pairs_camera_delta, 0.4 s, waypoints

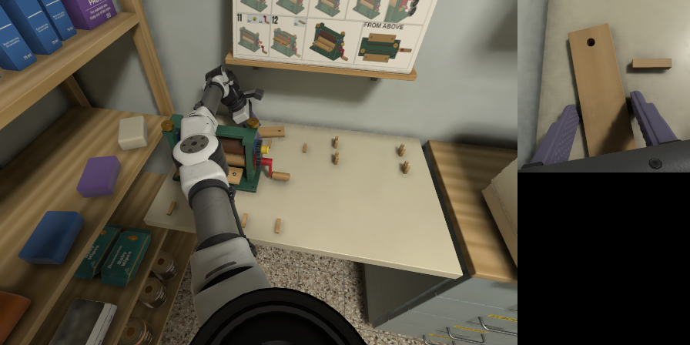R -5 -149 896, 50 55 67, 4 76 -65, 58. Base. Head 10 50. Camera 603, 0 -65 -76

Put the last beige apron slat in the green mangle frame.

position x=-2 y=-2 z=-3 rotation rx=+0.2 ry=-0.2 rz=+0.0 grip=-21 | base forward=+0 left=+0 turn_left=+0.0 | head pan=-0.1 tilt=+0.0
